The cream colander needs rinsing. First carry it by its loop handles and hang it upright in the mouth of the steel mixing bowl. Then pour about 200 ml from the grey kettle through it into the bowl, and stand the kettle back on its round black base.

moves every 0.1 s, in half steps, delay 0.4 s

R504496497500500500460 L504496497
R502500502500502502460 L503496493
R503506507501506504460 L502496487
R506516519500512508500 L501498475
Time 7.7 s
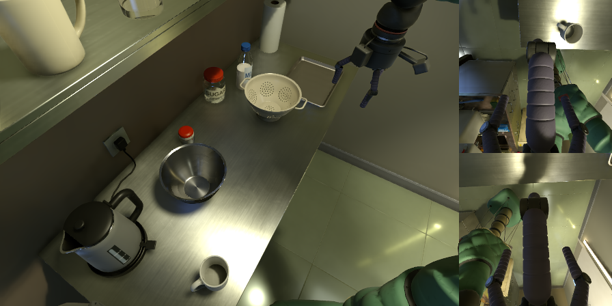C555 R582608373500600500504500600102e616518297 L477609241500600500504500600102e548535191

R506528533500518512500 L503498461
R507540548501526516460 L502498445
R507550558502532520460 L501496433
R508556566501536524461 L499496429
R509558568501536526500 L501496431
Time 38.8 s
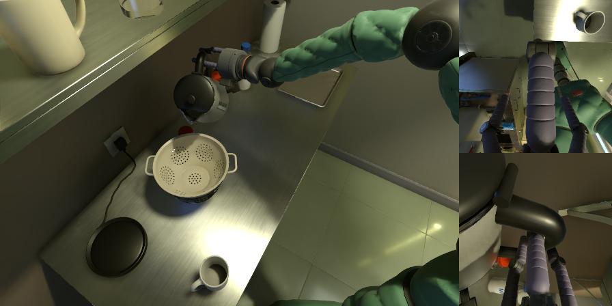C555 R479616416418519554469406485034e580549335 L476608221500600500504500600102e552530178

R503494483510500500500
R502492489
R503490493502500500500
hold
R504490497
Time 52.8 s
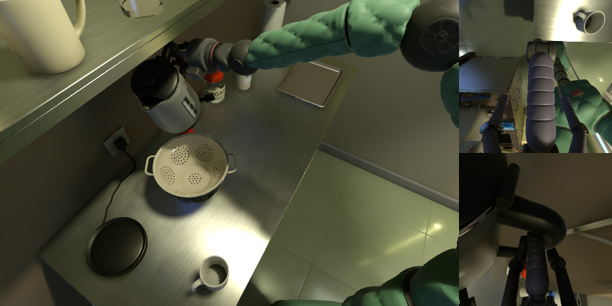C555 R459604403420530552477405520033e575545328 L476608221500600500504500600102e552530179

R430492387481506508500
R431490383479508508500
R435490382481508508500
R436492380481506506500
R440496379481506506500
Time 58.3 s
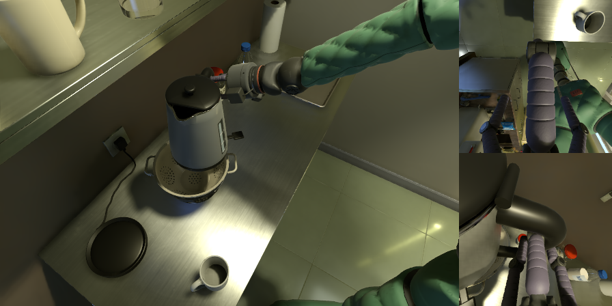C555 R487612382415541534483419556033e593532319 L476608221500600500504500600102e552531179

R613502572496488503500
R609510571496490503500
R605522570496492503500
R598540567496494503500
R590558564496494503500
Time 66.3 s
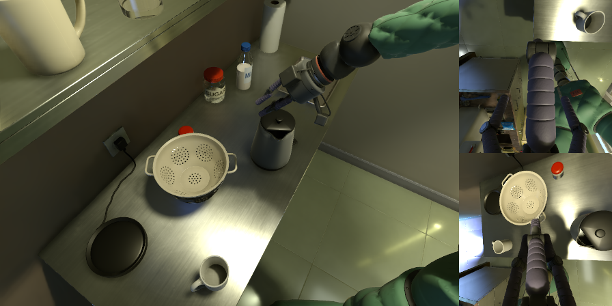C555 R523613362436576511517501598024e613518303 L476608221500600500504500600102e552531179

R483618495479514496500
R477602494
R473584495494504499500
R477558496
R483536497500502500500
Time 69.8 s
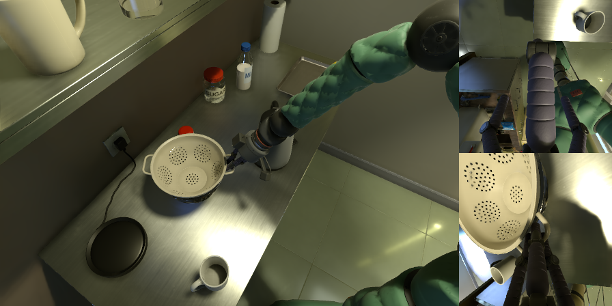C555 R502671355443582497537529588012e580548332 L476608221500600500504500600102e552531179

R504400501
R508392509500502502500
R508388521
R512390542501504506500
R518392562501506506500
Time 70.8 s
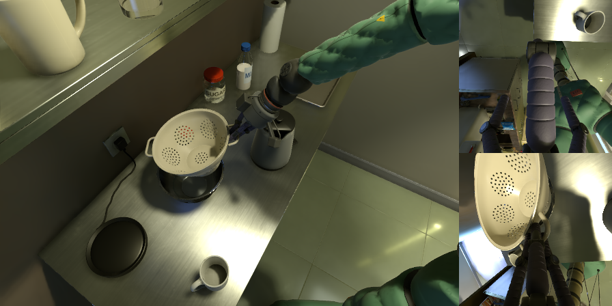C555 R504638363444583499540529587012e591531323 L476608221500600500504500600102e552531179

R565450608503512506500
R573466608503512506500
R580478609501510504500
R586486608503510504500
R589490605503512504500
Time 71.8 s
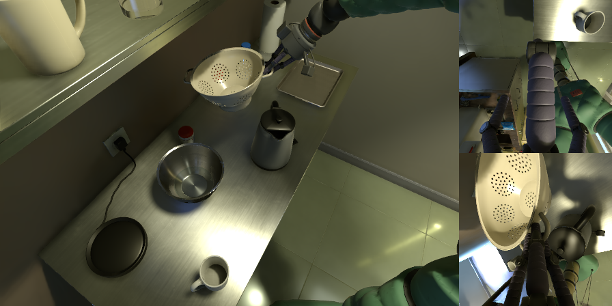C555 R530618408442581507552529580012e600534330 L476608221500600500504500600102e552531179

R609500583503514506500
R612510574503514504500
R610524567503512504500
R608544553503512504500
R601566538501514504500
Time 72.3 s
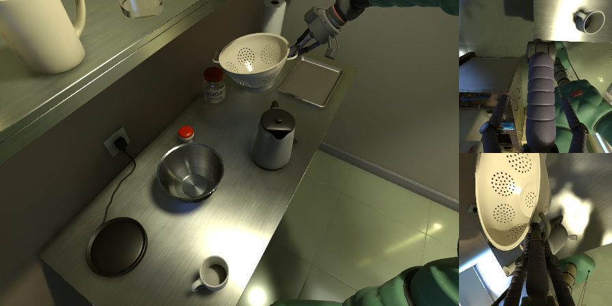C555 R554619431442581513559530575012e605542340 L476608221500600500504500600102e552531179

R594584521501514504500
R583596511501512504500
R573604500503510504500
R560608497503508504500
R544608494501506504500
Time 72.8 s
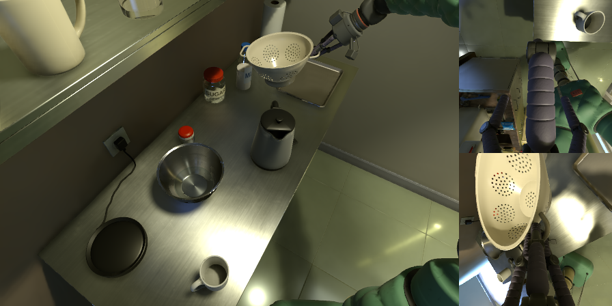C555 R575627443443580518565531570012e612552348 L476608221500600500504500600102e552531179

R528606495500504502500
R513596495
R507584497
R503558495501500504500
R504536497
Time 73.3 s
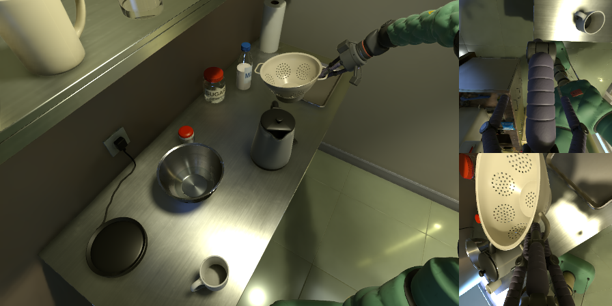C555 R590651445444579523570531564012e618561353 L476608221500600500504500600102e552531179

R501516496
hold
R502496498
R502492498503500506500
hold
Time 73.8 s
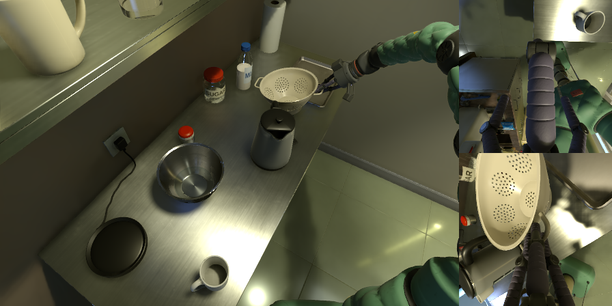C555 R592669445444580523571531564011e619571358 L476608221500600500504500600102e552531179

hold
hold
hold
hold
R502496498503500507500
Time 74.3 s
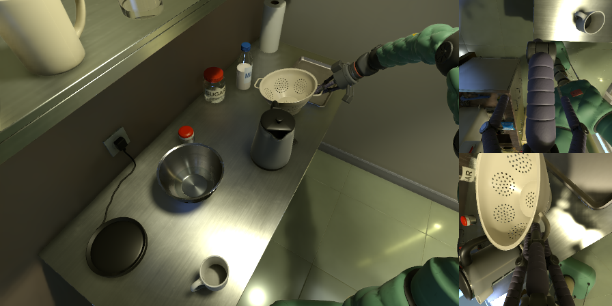C555 R591670445444579523570531564011e619572358 L476608221500600500504500600102e552531179

R502500500504500511500
R504506499505500517500
R504512501508502521500
R502516502508502523500
R502518502508502523500
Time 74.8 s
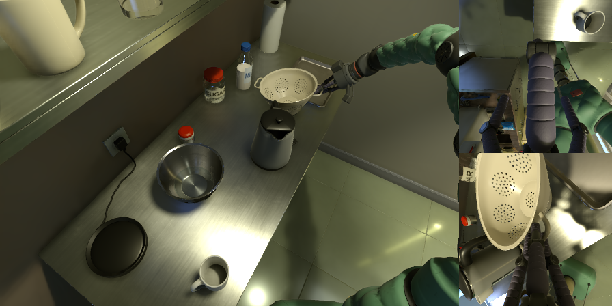C555 R591670445443578524570532564011e619572358 L476608221500600500504500600102e552531179

R502518500508500519500
R504518499507500515500
R502520498
R502516498
R502512498
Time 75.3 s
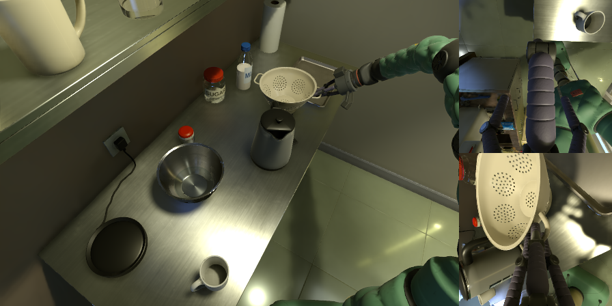C555 R591674445433569528566538565011e622578359 L476608221500600500504500600102e552531179

R502506498
R502500498
hold
hold
hold
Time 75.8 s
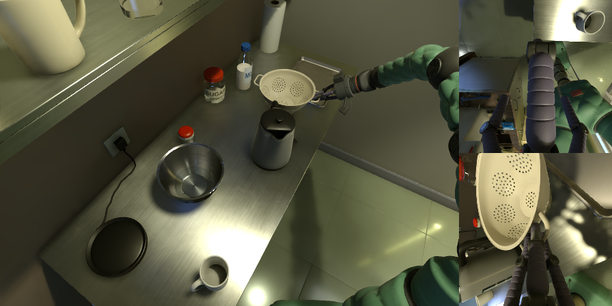C555 R591679446430566529564539566011e624583361 L476608221500600500504500600102e552531179

R502500498497500494512
R504500497494500489500
R507502495490500478500
R511504492486500468500
R511498492484500460500
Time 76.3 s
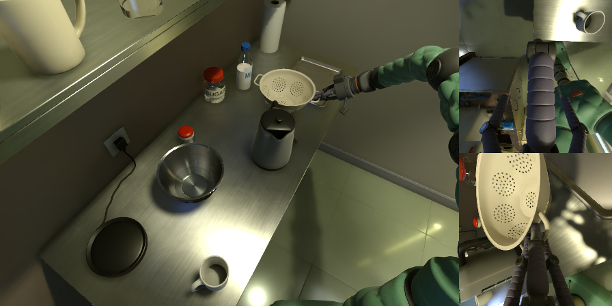C555 R592680446430565529564539566011e624584361 L476608221500600500504500600102e552531179

R513494493484500458500
R515482493485500462500
R521470492488500468500
R524454489492500479500
R526444487495500487500
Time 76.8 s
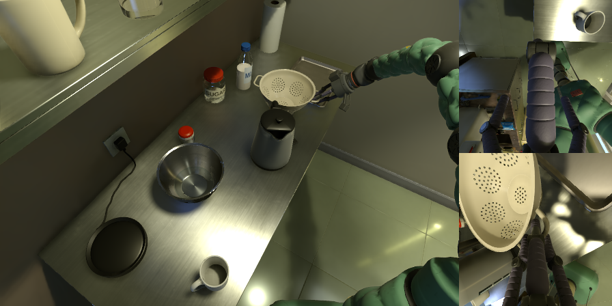C555 R593680445444580523571532563024e621580360 L476608221500600500504500600102e552531179

R524448487
R519458490
hold
R506488497
hold
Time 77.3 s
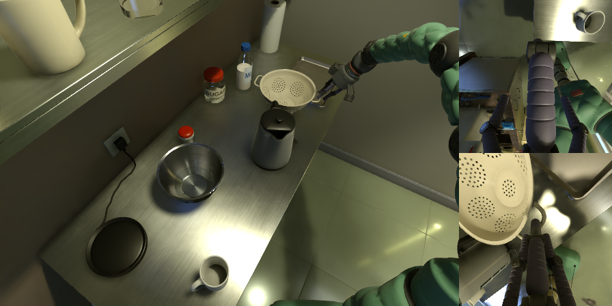C555 R597673443460590517576522561024e617573359 L476608221500600500504500600102e552531179

hold
hold
R496488491502500502526
R487476484505500503500
R473456475509498504500
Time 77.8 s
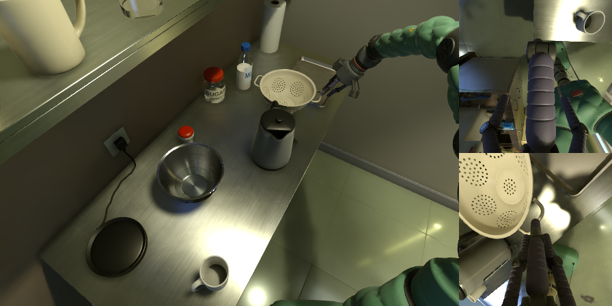C555 R599669443461591516576522561024e618569357 L476608221500600500504500600102e552531179

R461436467515496505500
R449418455522494506500
R441406446526492507500
R434398443527492505500
R434396441527494505500
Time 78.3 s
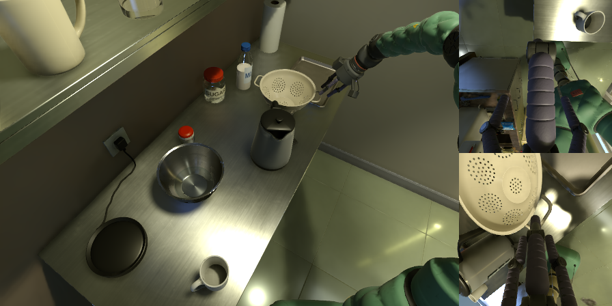C555 R595665440459589519575521562044e617565355 L476608221500600500504500600102e552531179

R432394442529494505500
R434396441529494503500
R434396441531494502500
R434398439529494503500
R429404436529494503500
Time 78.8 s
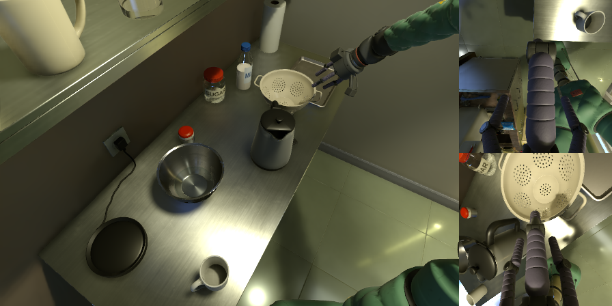C555 R581645429455582534572511569050e613543340 L476608221500600500504500600102e552531179

R426412433527494501500e501448420
R419428428524494499500e503454430
R414444425520492498500
R409470419513492495500
R407490418511490492500
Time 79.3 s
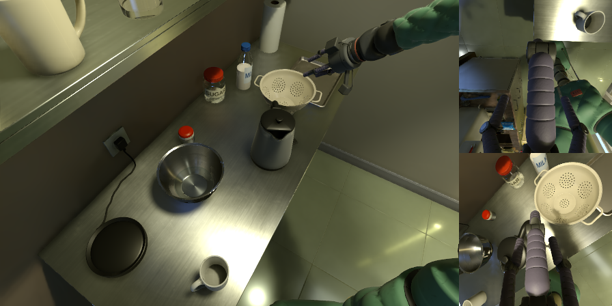C555 R566623416452572550569495573050e611527320 L476608221500600500504500600102e552531179

R411510417506490489500
R416522422501490485500
R418532422499490484500
R413540419497488482500
R409546416496488480500
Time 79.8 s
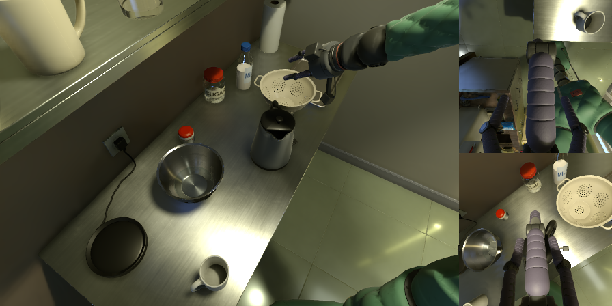C555 R546615400451567557564483575050e611520307 L476608221500600500504500600102e552531179

R408548414497488476500
R409546416497488474500
R409546416497488474500
R409546416497490472500
R409546416497492472500
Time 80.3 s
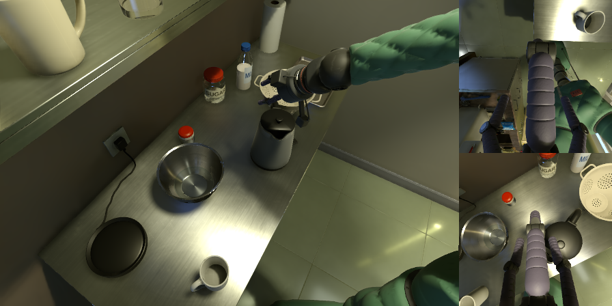C555 R526623383457574552555476580050e608527305 L476608221500600500504500600102e552531179

R409546416494492471500
R409546416494494471500
R409544416492494471500
R411544415492496471500
R411544415491498473500
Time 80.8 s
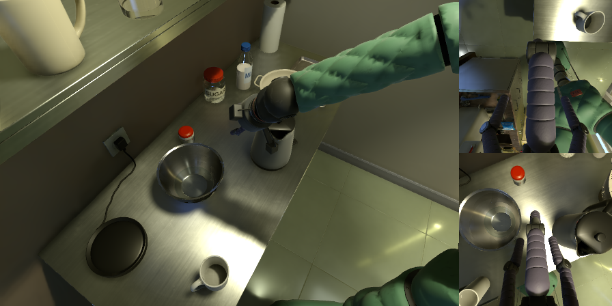C555 R505634365470583548543467584050e594533310 L476608221500600500504500600102e552531179

R410546413489500474500
R410546413487500476500
R411546415485502476500
R416548420484502481500
R421552427483504483500
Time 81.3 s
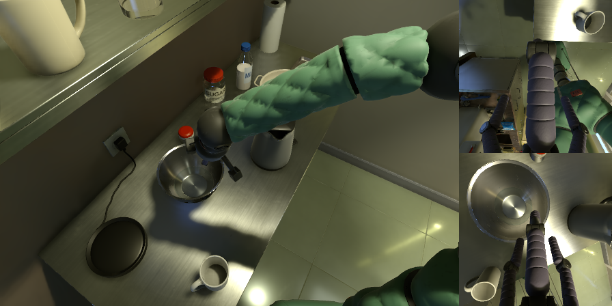C555 R485645348488590542532464587050e569542311 L476608221500600500504500600102e552530179

R436554443486502488500
R456554462488502492500
R476546480
R491536496
R500520502
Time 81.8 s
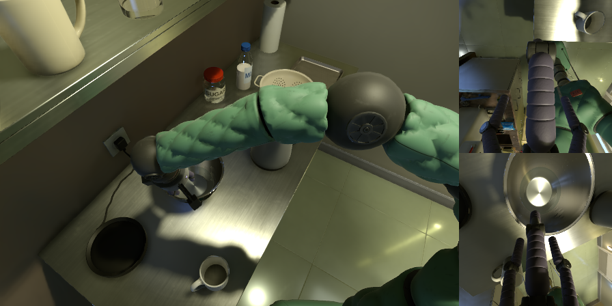C555 R465657330505595531528469591050e544559305 L476608221500600500504500600102e552530179

R502508502
R504500499500500500500
hold
hold
R504498497
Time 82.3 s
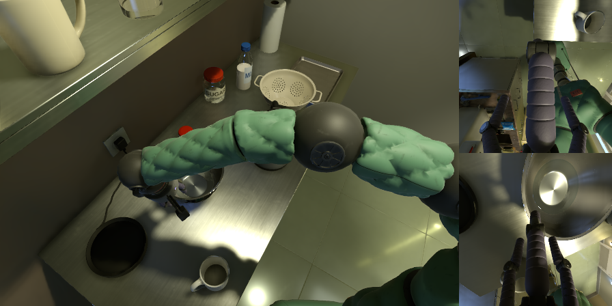C555 R461665327507596527528472592050e536570303 L476608221500600500504500600102e552530179

R504504499
R505510503
R506524509
R509534513
R509544513
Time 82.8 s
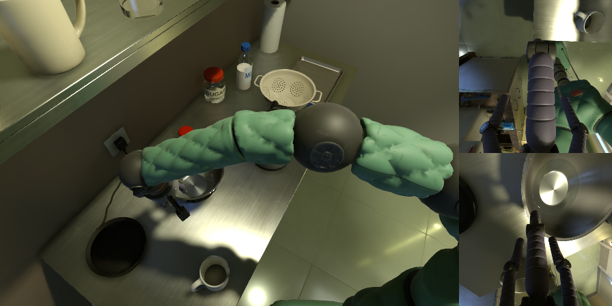C555 R461666328508596527528472592050e536570303 L476608221500600500504500600102e552530179

R509544513
R506544511
R506540509
R505530507
R505520503
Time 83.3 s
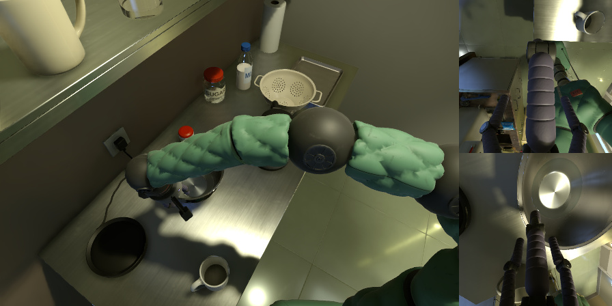C555 R461672330508596527528472592050e535574305 L476608221500600500504500600102e552530179

R502508502
hold
hold
hold
R504496497500500500460
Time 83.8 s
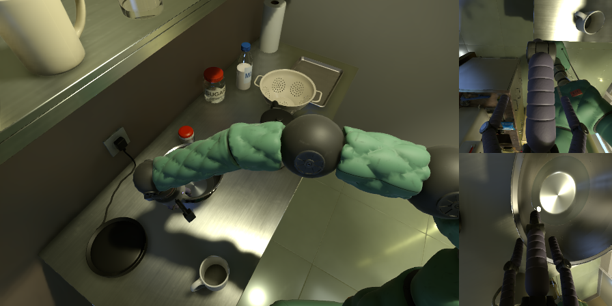C555 R462681332508596527528472592050e534579306 L476608221500600500504500600102e552530179

R503498495500500500460
R503498493500500500460
R500498492
hold
R501496496500500500460
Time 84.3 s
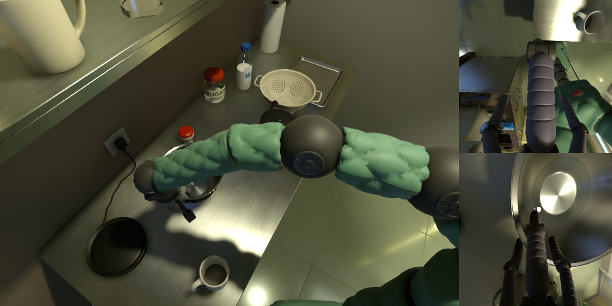C555 R462682332508596527528472592050e534580306 L476608221500600500504500600102e552530179

R504496497500500500472
hold
R502486500
R502480498
R502472498
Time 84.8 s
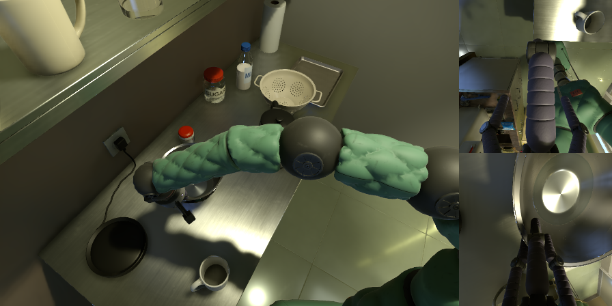C555 R462683331508596526528473592025e534580306 L476608221500600500504500600102e552530179

R502464498
R502458498
R502448498506500499500
R504450497
R504454497
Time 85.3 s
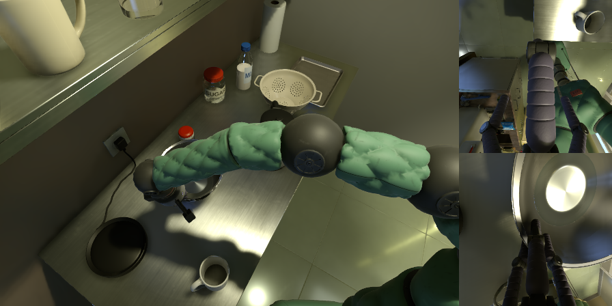C555 R462681331507597525528474592022e534579306 L476608221500600500504500600102e552530179

R504466497
R502476498
hold
R502488498506500499500
hold
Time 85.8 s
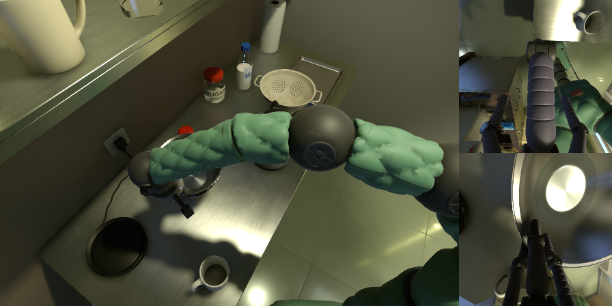C555 R462672331508596526528473592022e536574306 L476608221500600500504500600102e552530179

hold
hold
R504492499
hold
hold
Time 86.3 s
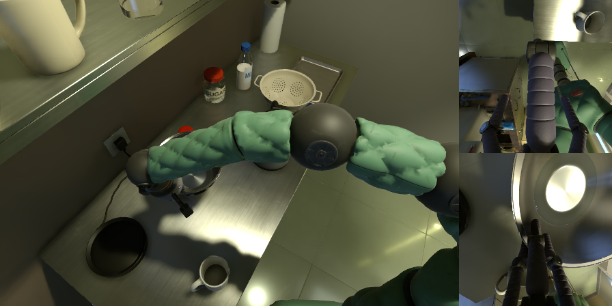C555 R462671331508596526528473592022e536573305 L476608221500600500504500600102e552530179

R504492499
hold
R504492499
hold
hold
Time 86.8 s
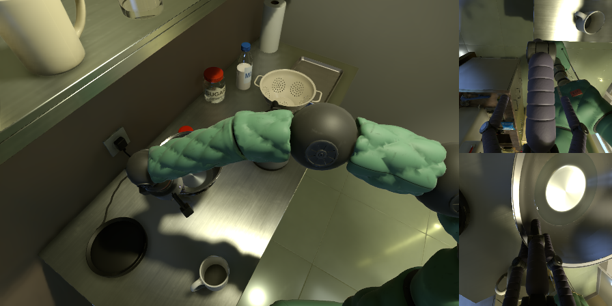C555 R462671331508596526528473592022e536573305 L476608221500600500504500600102e552530179

R505488495504502499500
R510486490502502500500
R515480481498506502500
R521474472494508503500
R527468462491512504500
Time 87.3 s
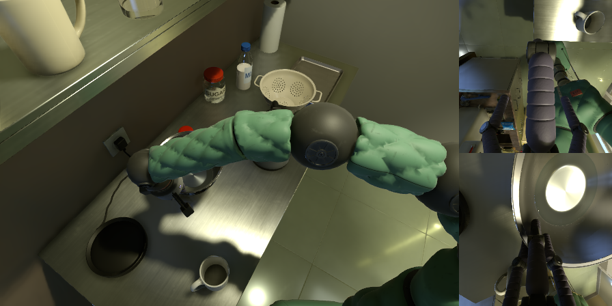C555 R462671332508596526528473592022e536573306 L476608221500600500504500600102e552530179

R532464455487514505500
R537460450485516507500
R539456448485516507500
R541456447485516507500
R539454448485516507500
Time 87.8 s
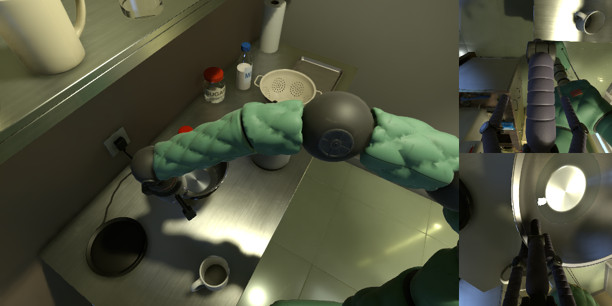C555 R466667327506598520534479592022e539568306 L476608221500600500504500600102e552530179

R538456452485516507500
R537454460485516507500
R536452475485516507500
R533448492485516507500
R531444512487516509500
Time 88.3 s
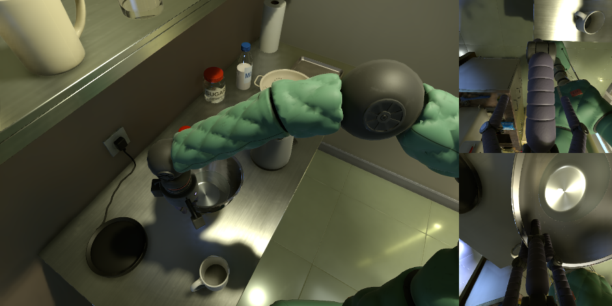C555 R473659316501600505547496588022e549556307 L476608221500600500504500600102e552530179

R530444529489516508500
R527442544489516508500
R526440550489518508500
R524438552489518508500
R526438552492516510500
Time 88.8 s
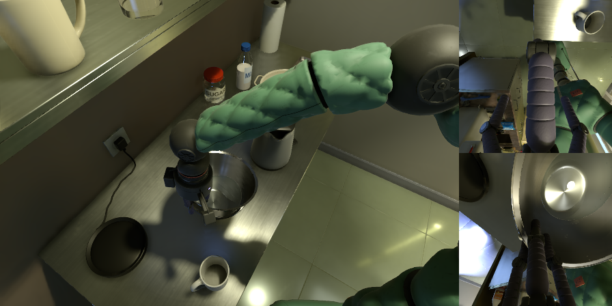C555 R480650313493599491557511581022e560546309 L476608221500600500504500600102e552530179

R528440552492516510500
R528442552492516510500
R528446552491514508500
R530452549491514508500
R531458545491512508500
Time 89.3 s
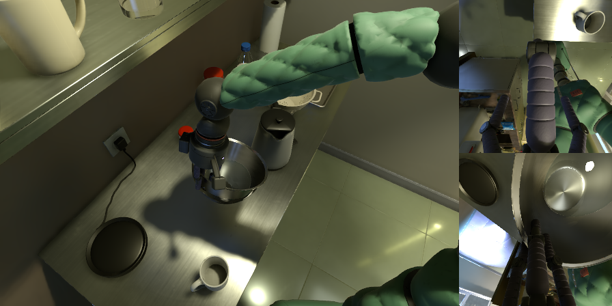C555 R485638324483597483566524572022e571540313 L476608221500600500504500600102e552530179

R534464540493510507500
R536470538495508507500
R536472538495506507500
R536474538493506507500
R538476538493506507500
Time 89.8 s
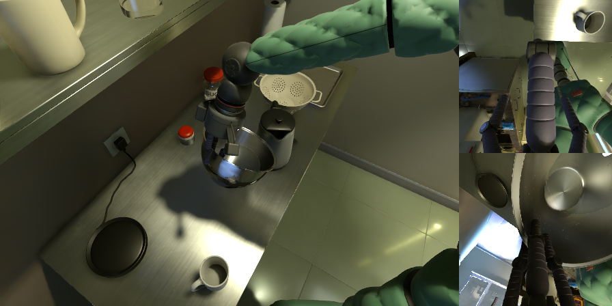C555 R491629335473593476570536561022e580536316 L476608221500600500504500600102e552530179

R537476536495506505500
R535478532495506505500
R530478529495506505500
R525480524497506505500
R519484517498504502500
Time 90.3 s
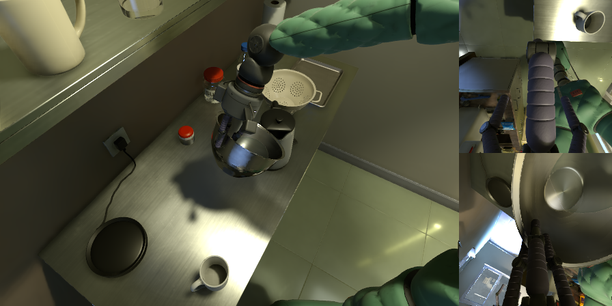C555 R498625343466590472570544556022e587534318 L476608221500600500504500600102e552530179

R514488510
R509490504500500500500
R506492501
hold
hold
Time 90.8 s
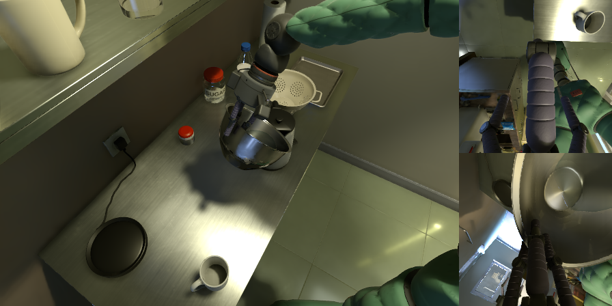C555 R504622350460587470570550550022e591533318 L476608221500600500504500600102e552530179

hold
hold
R503494495
hold
R503494495500500500500
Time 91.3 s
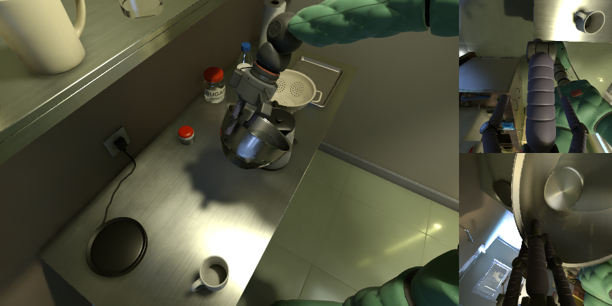C555 R504622351460586470570551550022e592533319 L476608221500600500504500600102e552530179

hold
hold
hold
hold
hold
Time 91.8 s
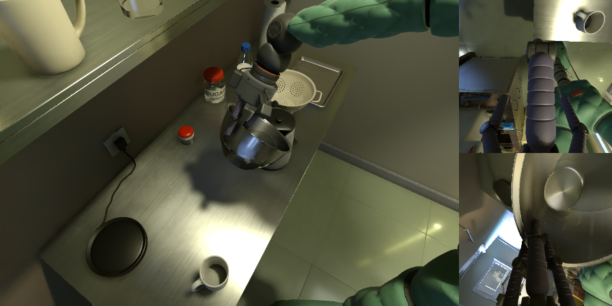C555 R504622350459586469570551550022e592533319 L476608221500600500504500600102e552530179

hold
hold
hold
hold
hold
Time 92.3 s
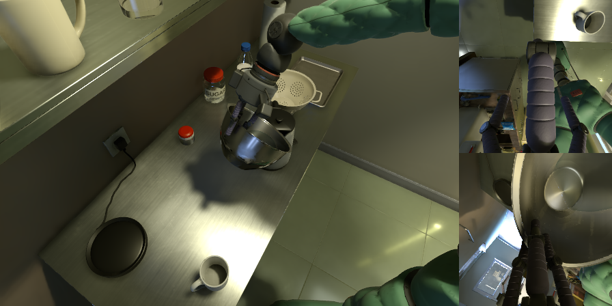C555 R504622350459586469570551550022e592533319 L476608221500600500504500600102e552530179

hold
hold
hold
hold
hold
